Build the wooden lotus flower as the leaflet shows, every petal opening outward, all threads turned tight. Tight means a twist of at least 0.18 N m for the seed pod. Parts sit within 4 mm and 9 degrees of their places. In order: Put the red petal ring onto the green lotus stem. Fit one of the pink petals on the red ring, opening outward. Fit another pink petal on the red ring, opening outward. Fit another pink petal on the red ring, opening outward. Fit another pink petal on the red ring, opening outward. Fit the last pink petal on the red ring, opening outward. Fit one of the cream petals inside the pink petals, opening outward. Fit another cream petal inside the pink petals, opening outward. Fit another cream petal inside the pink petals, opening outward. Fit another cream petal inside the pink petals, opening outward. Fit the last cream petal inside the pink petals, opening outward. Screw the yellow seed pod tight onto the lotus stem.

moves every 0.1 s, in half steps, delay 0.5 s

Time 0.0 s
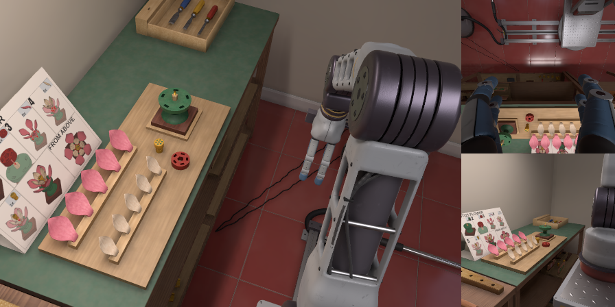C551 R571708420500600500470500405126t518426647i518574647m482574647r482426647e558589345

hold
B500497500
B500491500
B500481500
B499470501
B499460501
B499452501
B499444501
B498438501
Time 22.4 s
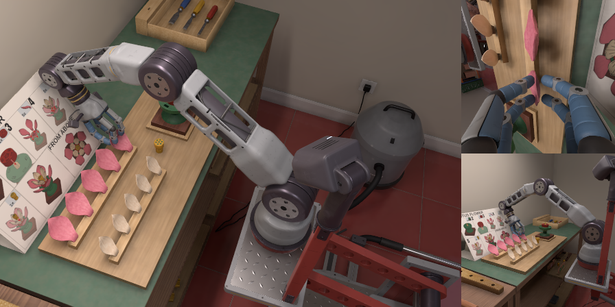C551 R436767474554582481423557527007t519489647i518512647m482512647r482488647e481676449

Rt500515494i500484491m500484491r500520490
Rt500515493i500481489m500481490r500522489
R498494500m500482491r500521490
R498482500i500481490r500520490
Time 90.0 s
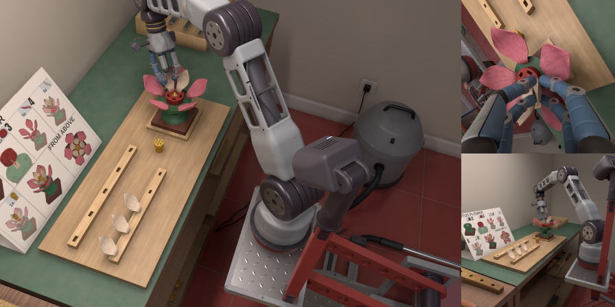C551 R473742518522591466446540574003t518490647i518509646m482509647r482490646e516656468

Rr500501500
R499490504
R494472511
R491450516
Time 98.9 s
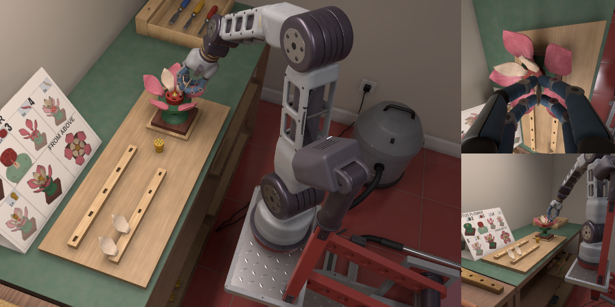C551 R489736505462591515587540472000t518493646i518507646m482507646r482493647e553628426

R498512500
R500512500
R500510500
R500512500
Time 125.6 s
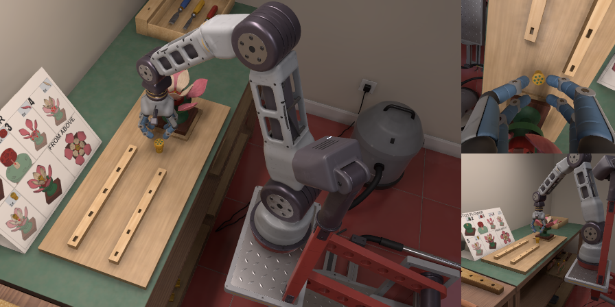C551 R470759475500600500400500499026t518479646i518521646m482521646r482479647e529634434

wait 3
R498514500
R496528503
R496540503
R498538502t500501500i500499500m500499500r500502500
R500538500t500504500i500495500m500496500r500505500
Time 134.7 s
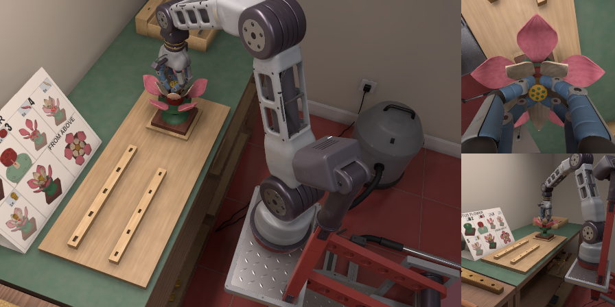C551 R479741509500600500434500575005t518489645i518510646m482510645r482491646e534636443

R498504500500630500500i502486494m502490496r502512494
R498504500500628500500i502486494m502490496r502512494
R498504500500628502500i502486494m502490497r502512495
R500504500500630502500i502486494m502490497r502512495
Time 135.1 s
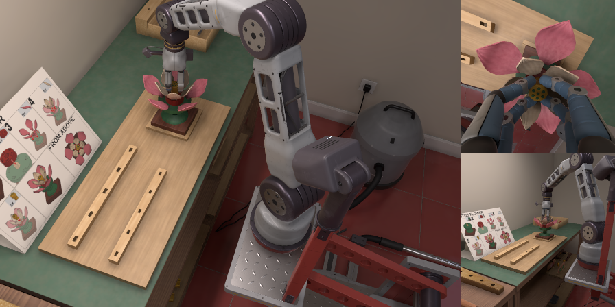C551 R479741509500600501517499599005t518490645i518510646m482510645r482491646e534636443

R500504502500630500500i502486494m502490497r502512495
R500504502500630500500i502486494m502490496r502512494
R500504502500622500500i502486494m502491496r502513494
R500504500500580500500i502486494m502490496r502513494
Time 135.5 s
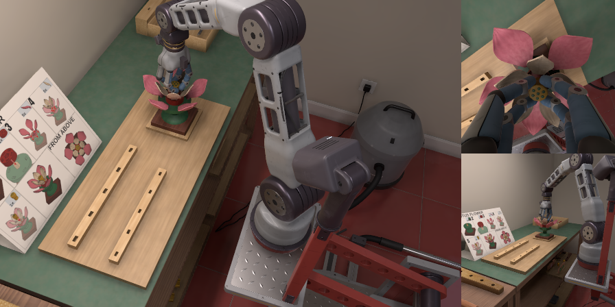C551 R479741509500600500587500550005t518490645i518510646m482510645r482491646e534636443

R500504500500534500500i502486494m502491496r502512494
Ri502486494m502491496r502512494
Ri502486494m502491496r502512495
Ri502486494m502491496r502512495
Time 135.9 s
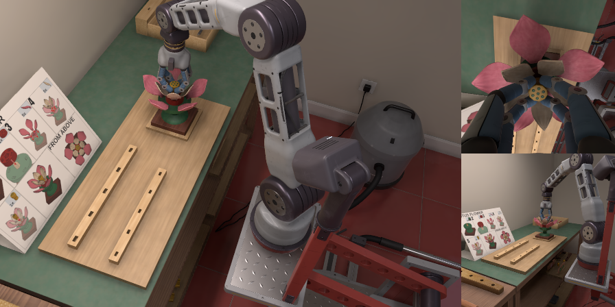C551 R479741509500600501593500464005t518489645i518510646m482510646r482491646e534636443

R500500500i502486494m502491497r502512495
Ri502486494m502491497r502512495
Ri502486493m502491496r502512494
Ri502486494m502490496r502512494
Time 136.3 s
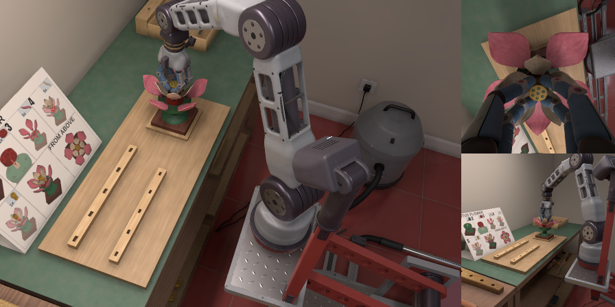C551 R479741509500600501582500443005t518489645i518510646m482510646r482491646e534636443

Rt500505498i501491497m501494498r501508497
R500502500t500501500i500498500m500499500r500501500
Rt500499500i500501500m500501500r500499500
R500502500500498500500
R500500500498480500500t499499500i500501500m500501500r500499500
R500498500500436500500t499498500i500501500m500502500r500499500
R500498500500396500500t499495500i500504500m500505500r500496500
R500498500500376500500t500493500i500505499m500507500r500493499
R500500500500372498500t500493501i500505500m500507501r500492500
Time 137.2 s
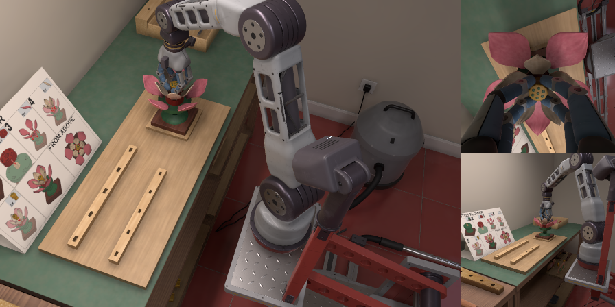C551 R479741509500600501582500443007t519488646i518512646m482511646r482490646e534636443

R500500500500372500500t500497500i500503500m500504500r500495500
R500500500500372500500t500500501m500501501r500498501
R500500500500374500500t500502500
R500500498502374500500r500501500
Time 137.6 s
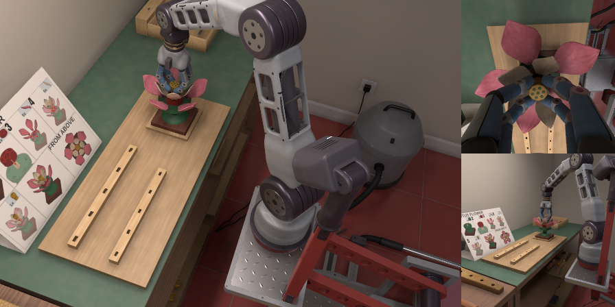C551 R479741509500600500599500489014t518485646i518515646m482514646r482487646e534636443

R500500500500372500500r500501500
R500498500500372500500
R500500502500372498500
R500500500500374500500
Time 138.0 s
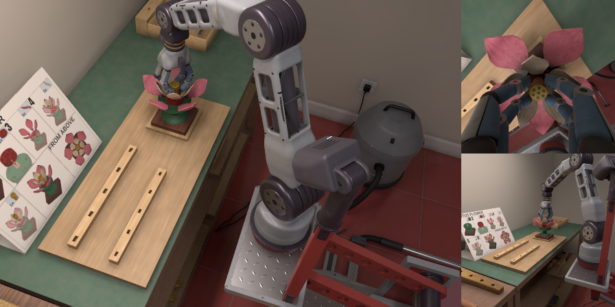C551 R479741509500600500572500570022t518481647i518519646m482519647r482481646e534636443

R500502500500374500500
R500500500500372500500
R500500500502372498500
R500500500502372498500
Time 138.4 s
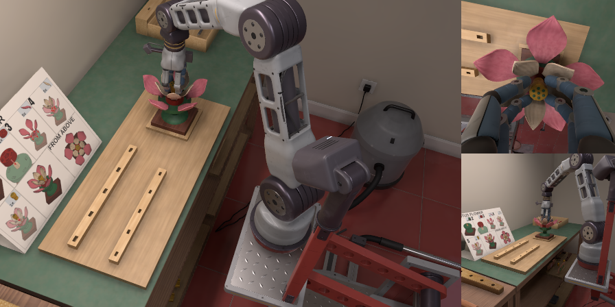C551 R479741509500600500492500600021t518482646i518519646m482519647r482481647e534636443

R500500500500372500500
R500500500500372500500
R500500500500374500500
R500500500500374498500
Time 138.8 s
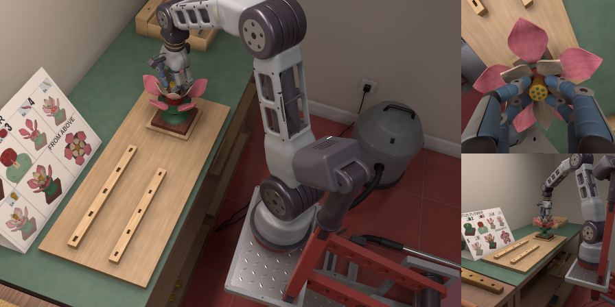C551 R479741509500600500418500557021t518482646i518519646m482519647r482482647e534636443

R500500500500372498500
R500500500500372500500t500502500i500498500m500496499r500503500
R500500500500372500500t500505500i500496500m500494499r500505500
R500500500502374500500m500494500r500505500
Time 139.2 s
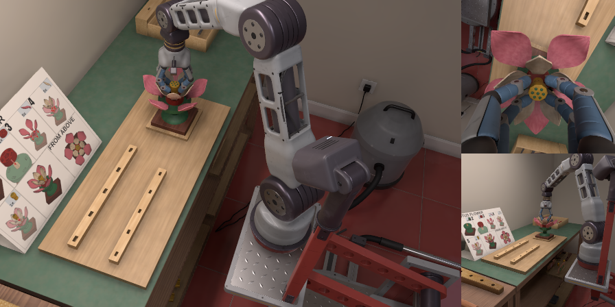C551 R479741509500600500404500472021t518482646i518519646m482519647r482482647e534636443

R500500500502372500500t500505500i500496500m500495500r500505500
R500498500500390500500t500499500i500496500m500496500r500505500
R500500500500436498500i500496501m500498500r500501500
R500500498500476500500t500498500i500496500m500501500
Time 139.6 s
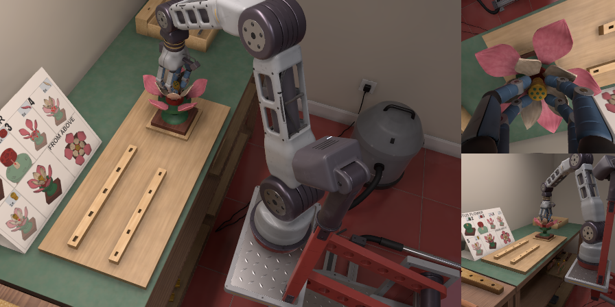C551 R479741509500600500460500408019t518483646i518518646m482517647r482483647e534636443

Rt500505498i500497498m500496498r500506497
R500500500500518500500t500509497i500493496m500491496r500511495
R500500500500564500500t500510497i500492496m500490496r500512495
R500500500500604500500t500508497i500491496m500491496
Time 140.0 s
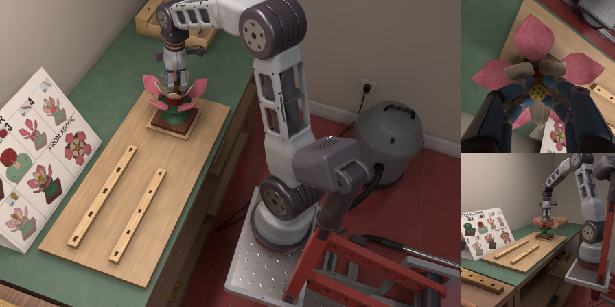C551 R479741509500600500538500408011t518486647i518514646m482512647r482487647e534636443

R500498500500624500500i500491496m500491496r500510496
R500498500500628500500t499507497i500489495m500489495r500511495
R500498500500628502500t499508497i500488495m500488495r500513495
R500498500500628502500t499509497m500487495
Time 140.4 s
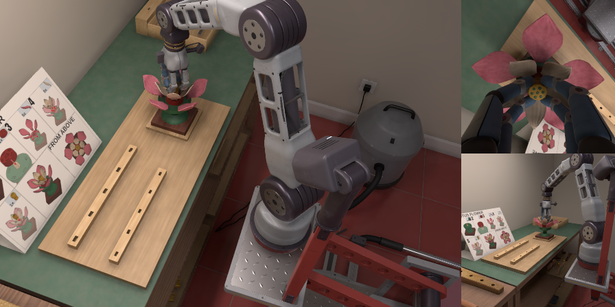C551 R479741509500600500534500406008t519487646i518512646m482510646r482490646e534636443

R502498500498628502500m500488495r500513494
R500500498498628500500
R500500498498628500500r500513494
R500500498500628500500
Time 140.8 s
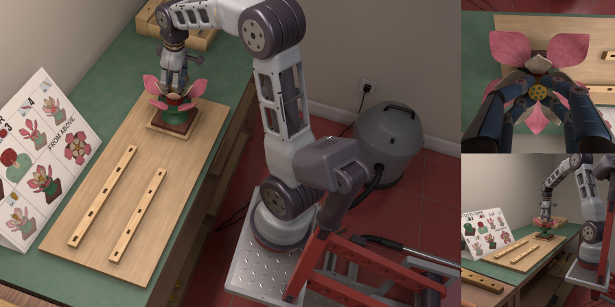C551 R479741509500600500453501412007t519488646i518511645m482509645r482490645e534636443

R500500500500628500500
R500500498500628500500
R500500498500628502500
R500500498500628502500
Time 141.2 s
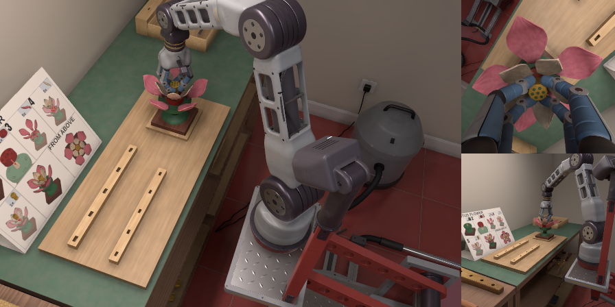C551 R479741509500600500402500481006t519489646i518511645m482509646r482491645e534636443

R500500500500628502500
R500500500500628500500
R498500498500628502500
R498500498500628502500
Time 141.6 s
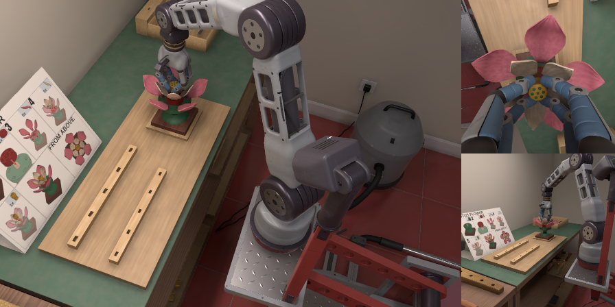C551 R479741509501600500423500564006t519489646i518511645m482509646r482491645e534636443

R500500498500628502500
R500500500498628500500
R500500500498628500500
R500500500500628500500
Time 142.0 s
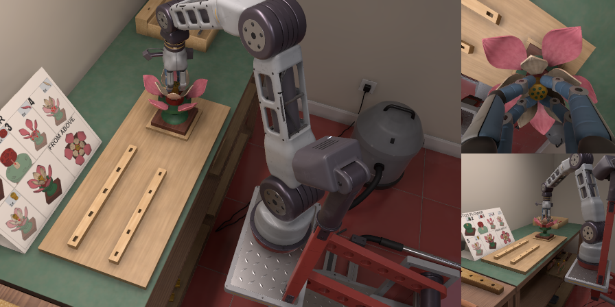C551 R479741509501600500501500600006t519489646i518511646m482509646r482491645e534636443

R500498498502628500500
R500498498500628500500
R500500500500628502500
R500500500500610502500
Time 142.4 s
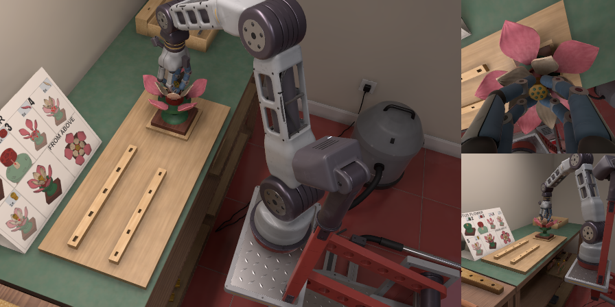C551 R479741509500600500578500562006t519489646i518511646m482509646r482491645e534636444

R500498500500564500500
R500498500500524500500t499507497i500490496m500489495r500510496
Rt499505497i500492497m500492496r500508497
R500498500500500500500
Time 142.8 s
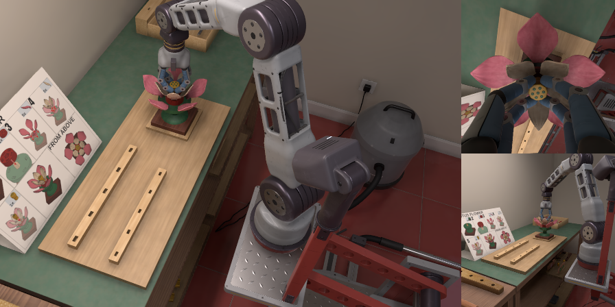C551 R479741509500600500598500479006t519489646i518511646m482509646r482491645e534636443

R500500500t500505498i500493497m500493497r500507497
Rt500502499i500497499m500497499r500503499
R500498500500498500500t500500501i500501500m500500501r500500499
Rt500499500m500501500r500499500
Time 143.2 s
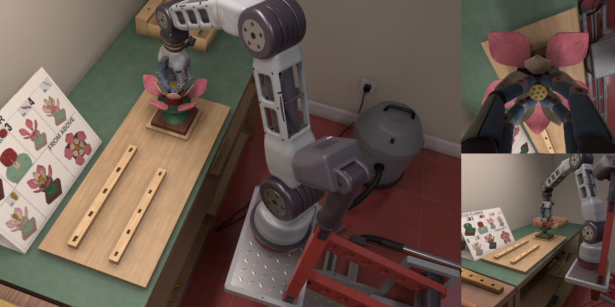C551 R479741509500600500582500442006t519489646i518511646m482509646r482491646e534636443

R500500500500496500500
R500500500500460500500t499499500i500501500m500501500r500499500
R500500500500412500500t499497500i500502500m500503500r500498500
R500500500500382500500t499494500i500505500m500508500r500493500
R500500500500374500500t499493500i500506500m500509500r500492500
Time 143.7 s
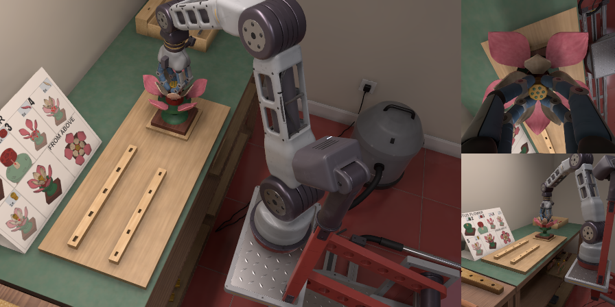C551 R479741509500600500582500443009t519488647i518513646m482510646r482489646e534636443

R500500500500372500500m500508500r500494500
R500500500502372500500t500499500i500501500m500503500r500498500
R500500500502372500500
R500500500500372498500m500499500
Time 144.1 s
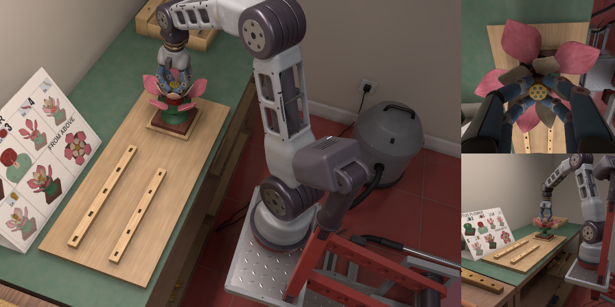C551 R479741509500600500599500489015t519485646i518516646m482513646r482487646e534636443

R500500500500372498500t500501500
R500500500500372500500
R502500500500374500500
R500500500500374500500
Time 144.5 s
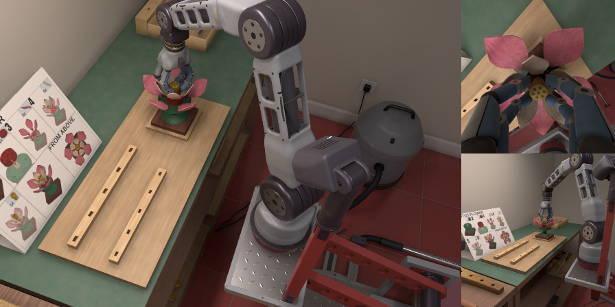C551 R479741509500600500571500570023t518481646i518519646m482520646r482481646e534636443

R500500500500372500500
R500500500500372500500
R500500500500372498500
R500500500500374498500
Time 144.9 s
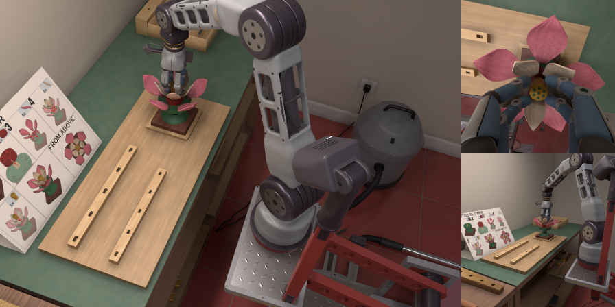C551 R479741509500600500491500600021t518481646i518519646m482519646r482481646e534636443

R500500500500372500500
R500500500500372500500
R500500500500372500500
R500500500500374500500
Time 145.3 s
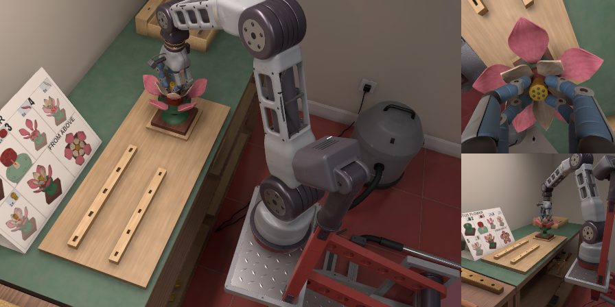C551 R479741509500600500417500556021t518481646i518519646m482519646r482482646e534636443

R500500500500374500500
R500500500502372500500
R500500500502372500500t500504500i500496500m500497500r500503500
R500500500500372500500
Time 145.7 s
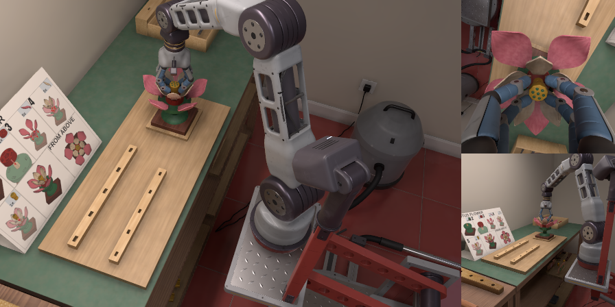C551 R479741508500600500404500472021t518481646i518519646m482519646r482482646e534636443

R500500500500374498500t500504500i500496500m500497500r500504500
R500500500500376498500t500504500i500496500m500497500r500504500
R500500500500412500500t500499500i500496500m500497500
R500500500500458500500i500496500m500497500r500499500
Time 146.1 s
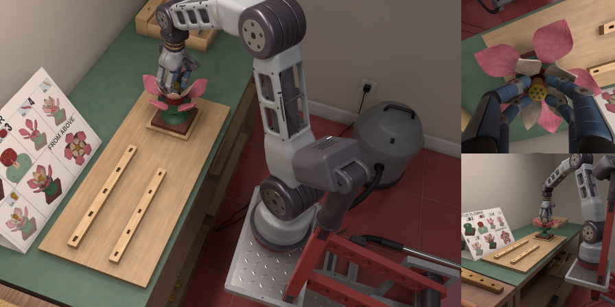C551 R479741509500600500461500408020t518482646i518518646m482518646r482482646e534636443

R500500500i500496500m500497501
Ri500501500m500497501
R500500500500538500500i500501500m500496500
R500500500500588502500m500495500
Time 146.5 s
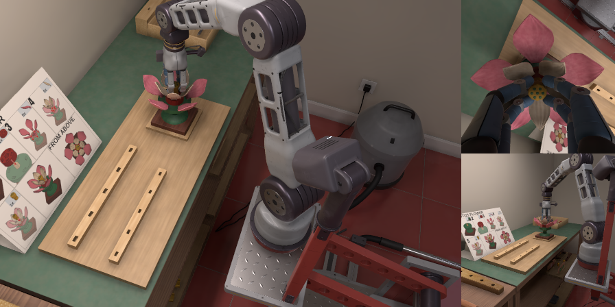C551 R479741509500600500538500408011t518487646i518513646m482515646r482486646e534636444

R500500500500620502500t500503499i500495498m500495498r500504499
R500500500500626500500t500507498i500489496m500490496r500510497
R500500502500628500500t500510496i500484493m500485492r500515494
R500500502500628500500i500487495
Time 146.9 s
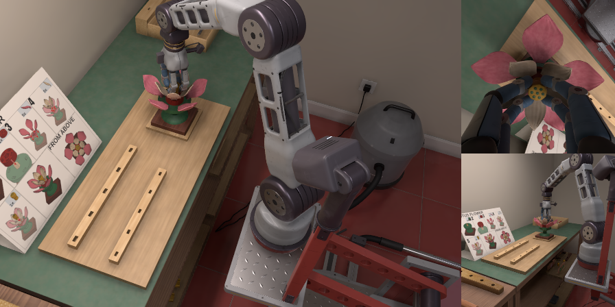C551 R479741509500600500535500406012t518484646i518513647m482512647r482484646e534636443

R500500502500628500500r500511495
R500500500500628500500m500487494
R502498500500628502500
R502498500500628502500
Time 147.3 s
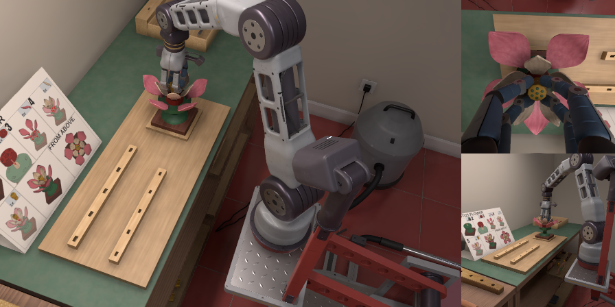C551 R479741508500600500453500412005t519487646i518509645m482510646r482487645e534636443

R502500500498628502500
R500500500498628500500
R502500498500628500500
R500500498500628500500
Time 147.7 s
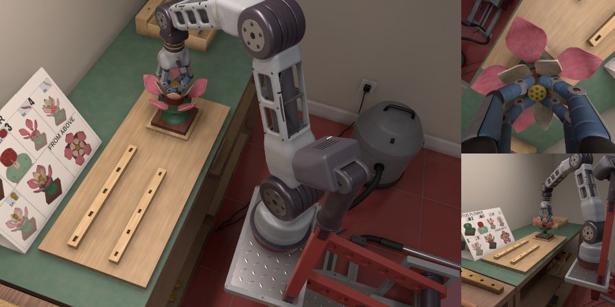C551 R479741509500600500402500481004t519488645i518508645m482509646r482488645e534636443

R502498498500628500500
R500500498498628500500
R500500498500628500500
R500500498500628502500
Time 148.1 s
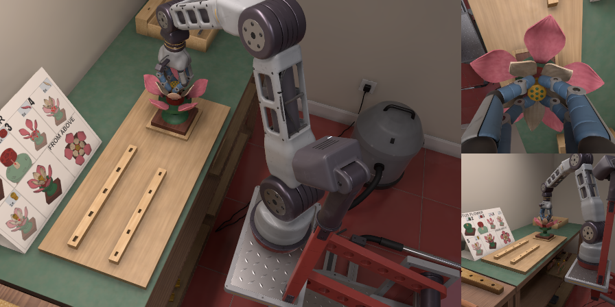C551 R479741509500600500423500564004t519488645i518508645m482509646r482488645e534636444

R500500498500628502500
R500500498500628502500
R498500498500628500500
R498500498500628500500
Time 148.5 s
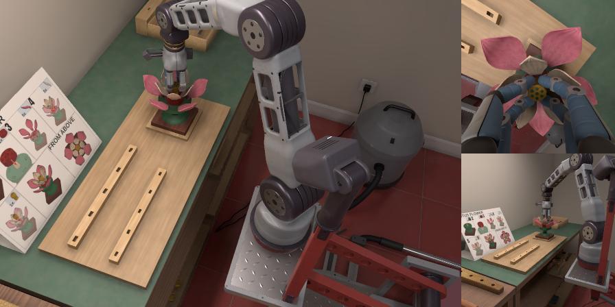C551 R479741509500600500501500600004t519488645i518508645m482509646r482488645e534636444

R498500498498628500500
R498500498500628502500
R498500498500628502500
R498500498500624500500
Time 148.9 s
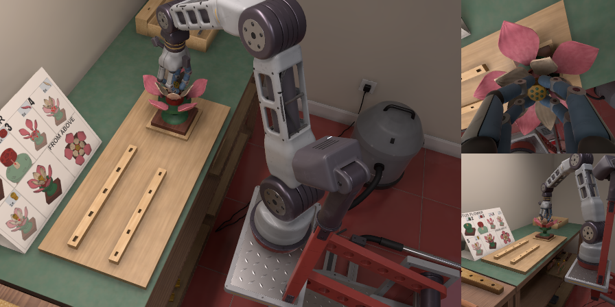C551 R479741509500600500578500563004t519488645i518508645m482509646r482488645e534636443

R498500500500588500500
R498500500500542500500
hold
hold
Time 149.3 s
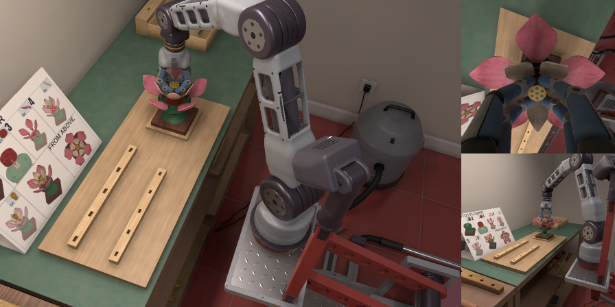C551 R479742509500600500598500479004t519488645i518508645m482509646r482488645e534636443

hold
Rt499504498i500492496m500491496r500508497
R498498500500498500500t499499500i500501499m500500499r500501500
R498498500500488500500t500494501i500509501m500508500r500495501
